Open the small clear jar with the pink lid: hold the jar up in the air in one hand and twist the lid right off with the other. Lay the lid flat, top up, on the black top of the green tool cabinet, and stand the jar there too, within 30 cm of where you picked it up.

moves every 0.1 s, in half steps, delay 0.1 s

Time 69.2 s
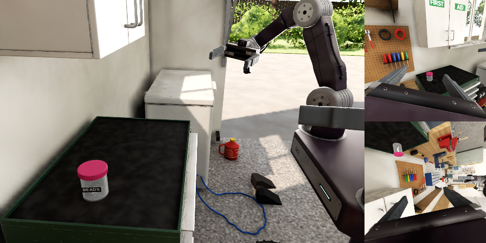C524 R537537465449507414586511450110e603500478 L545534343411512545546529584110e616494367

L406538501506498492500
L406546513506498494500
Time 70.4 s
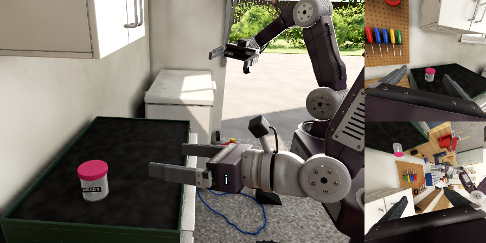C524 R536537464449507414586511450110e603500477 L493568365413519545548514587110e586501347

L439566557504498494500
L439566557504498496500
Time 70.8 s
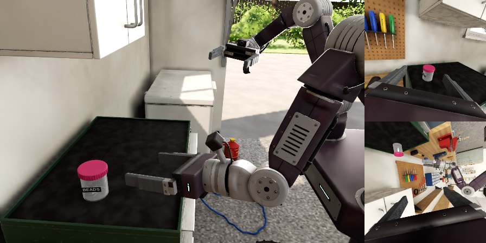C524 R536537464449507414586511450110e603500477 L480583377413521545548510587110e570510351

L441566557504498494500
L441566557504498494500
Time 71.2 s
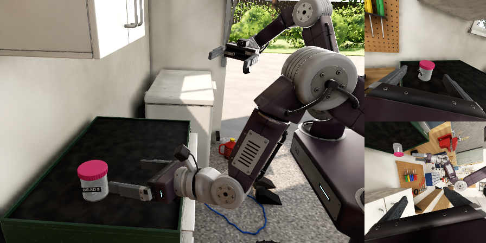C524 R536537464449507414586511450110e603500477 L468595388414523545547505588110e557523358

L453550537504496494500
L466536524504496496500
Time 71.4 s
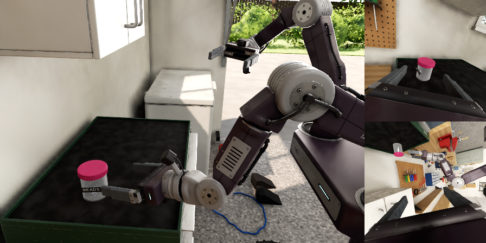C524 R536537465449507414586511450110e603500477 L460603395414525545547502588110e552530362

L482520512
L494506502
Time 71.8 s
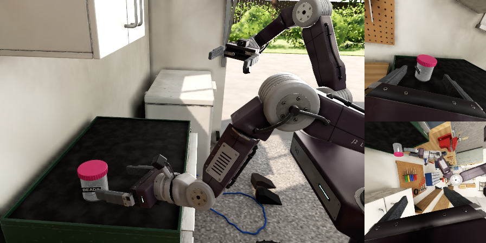C524 R536537465449507414586511450110e603500477 L456607397414526544546500589110e549536364

L502498498
L498500500
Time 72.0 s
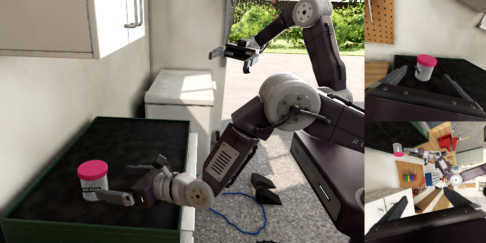C524 R536537464449507414586511450110e603500478 L456607398414526544546500589110e549536364

L482510510
L464520520
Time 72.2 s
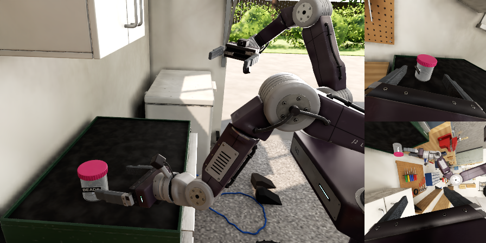C524 R536537465449507414586511450110e603500478 L456607398414526544546500589110e549536364

L448526525
L442528527
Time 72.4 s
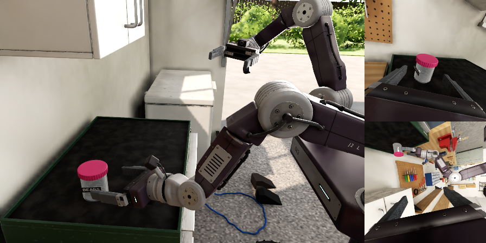C524 R536537464449507414586511450110e603500478 L451610401414526545546500589110e548540366

L448526525500498502500
L456520523
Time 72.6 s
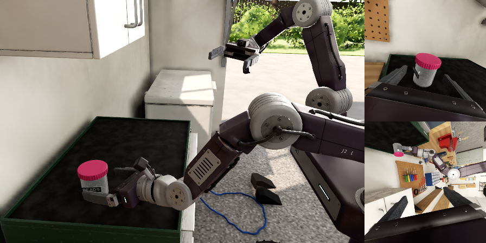C524 R536537465449507414586511450110e603500477 L444613404414526545546500589110e545547367

L464512518
L472508514
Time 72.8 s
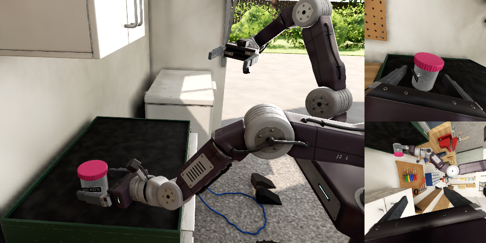C524 R536537465449507414586511450110e603500477 L439616406414526544546500589110e544553369

L480506510
L488502506
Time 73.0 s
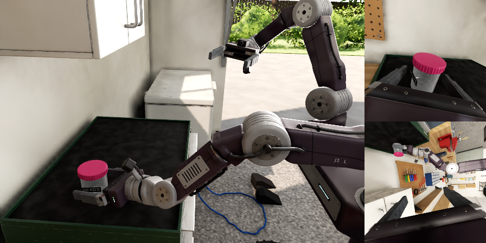C524 R536537465449507414586511450110e603500477 L436617408414526544546500589110e544557370

L494498502
hold
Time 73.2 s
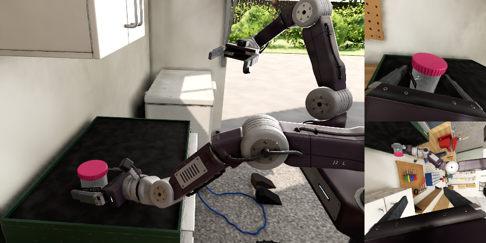C524 R536537465449507414586511450110e603500477 L435617408414526544546500589110e544560370

L502498498
L502498496500500500460
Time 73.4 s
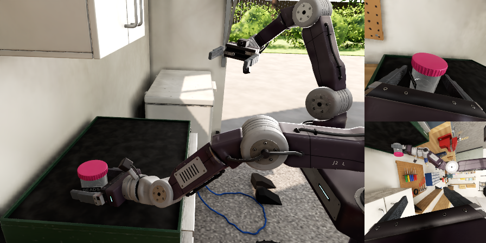C524 R536537465449507414586511450110e603500477 L435617408414526544545500589110e543560371

L502498498500500500460
L502498498500500500460
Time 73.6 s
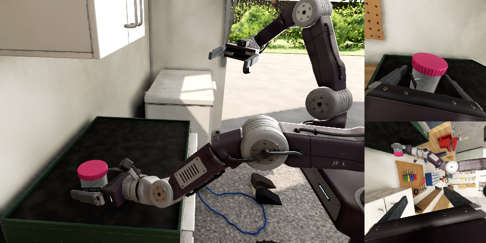C524 R536537465449507414586511450110e603500477 L435617408414526544545500589095e543560370

L504498498500500500460
L502498498500500500490
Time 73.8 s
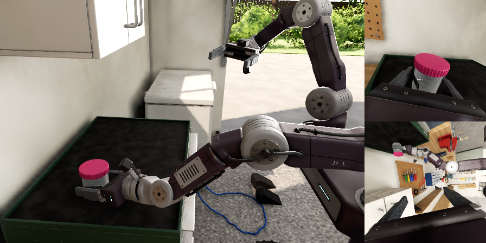C524 R536537465449507414586511450110e603500478 L435617408414526544546500589080e543560370

L502498498500500500490
L502498498500500500490
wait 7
L504496496
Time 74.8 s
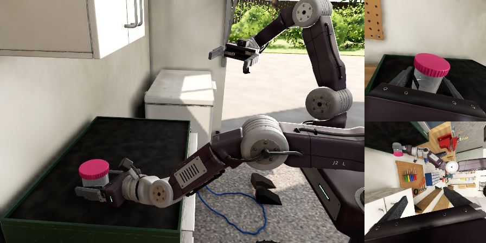C524 R536537465449507414586511450110e603500478 L435617408414526544546500589080e543560370

hold
hold
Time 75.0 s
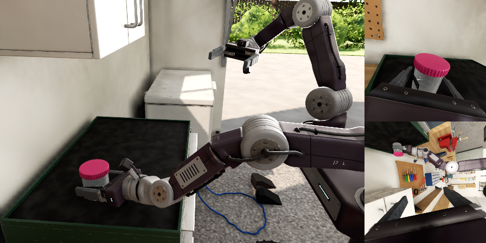C524 R536537465449507414586511450110e603500478 L435617408414526544545500589080e543560370

hold
R488506484502502494490 L506478500500502502500
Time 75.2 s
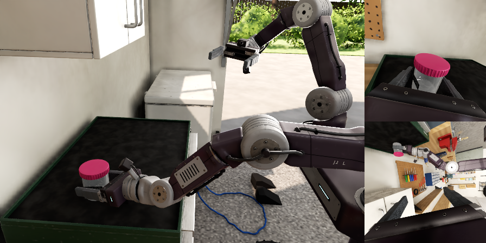C524 R536537465449507414586511450110e603500478 L435617408414526544545500589080e543560370

R470516470504506486500 L510456502498502504500
R451526451506510476500 L518444504490508512500
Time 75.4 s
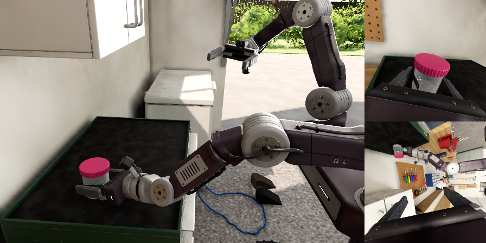C524 R534538463448509415586509449110e603500477 L436614408414525544546501589080e544558370

R435536441508512468500 L526442510484514520500
R427540435510516464500 L536444514480518524500
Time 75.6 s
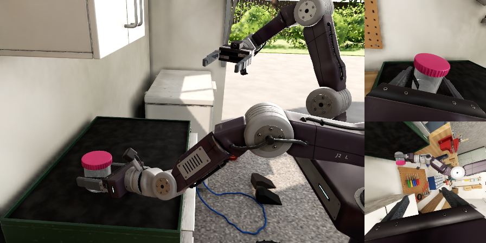C524 R528542457447516417584502446100e602499474 L438608409414523546549508587080e544553370

R427542437511520462500 L546448519480518526500
R429544439511524460500 L560450525480518526500
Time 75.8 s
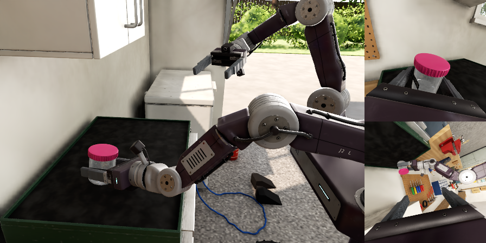C524 R520546450445527421581493442100e601498470 L442603411415519549553519583080e546548370

R431546441511526458500 L570454529478518526500
R431550443513530456500 L580458535478518526500
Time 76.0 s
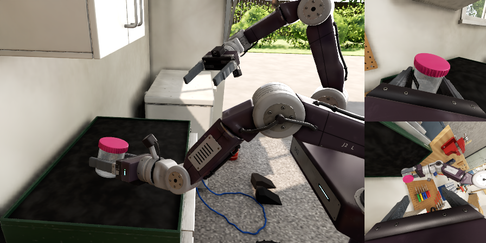C524 R514550446444535425576485437100e600498466 L446599413416516552555527579080e547542370

R431552445515534456500 L588464537480518524500
R435554451515540454500 L589470539482518524500
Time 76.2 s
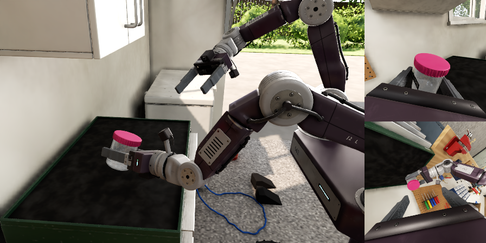C524 R504557438444550434564475427100e598498462 L457594417419513557556541572080e550536371

R441552457515546454500 L586476537484516522500
R450548467515546460500 L570482529488512516500
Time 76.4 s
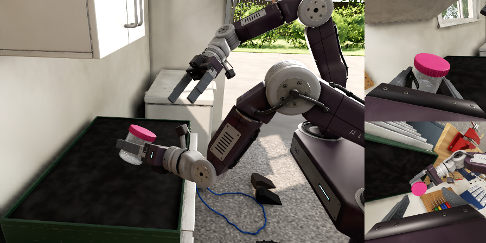C524 R498563433446563445547469418100e595498459 L466591421421510560556551565080e553531372

R460542475514544466500 L548488521492508510500
R474530486512536474500 L526494512496506504500
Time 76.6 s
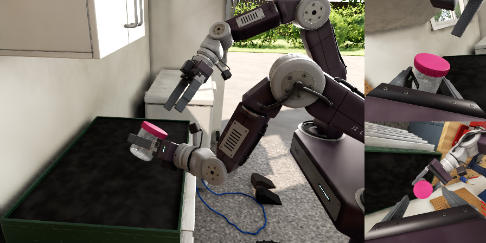C524 R493568430448573457529468410100e591500456 L472589423422509562556556561080e555528373

R484518494508526484500
R494508498504514494500
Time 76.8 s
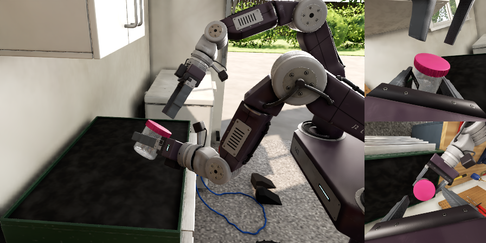C524 R490571429450580466515470406100e587502453 L474589424423509564556557560080e555527374

hold
R504498500
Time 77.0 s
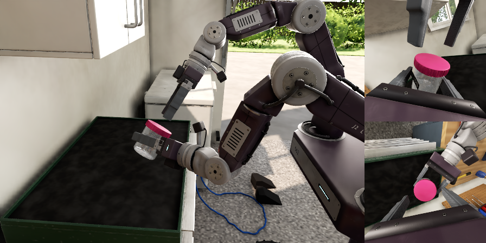C524 R489572428450581469511470405100e586502452 L474589424424509564557557559080e555527374

R504498500500500500500
hold
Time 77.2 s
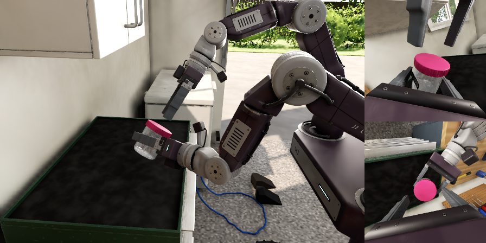C524 R489572429450581469511471405100e586502452 L474589425424509564556557559080e555527374

hold
R494510494
R488522490
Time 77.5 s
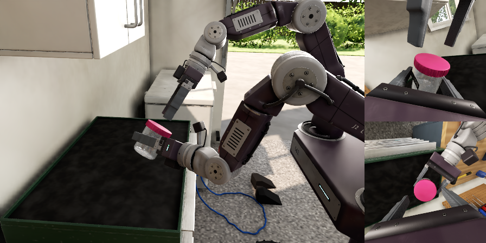C524 R489572429450581469511471405100e586502452 L474589425424509564556557560080e555527374

R484530488
R482532488502500500500
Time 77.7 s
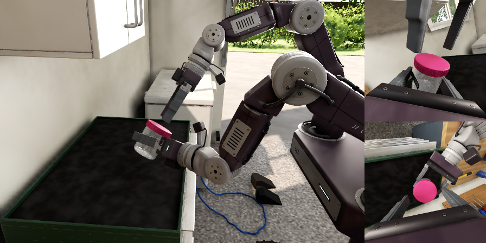C524 R488575427450581469511470405100e584503451 L474589425424509564556557560080e555527374

R484528488
R486522490
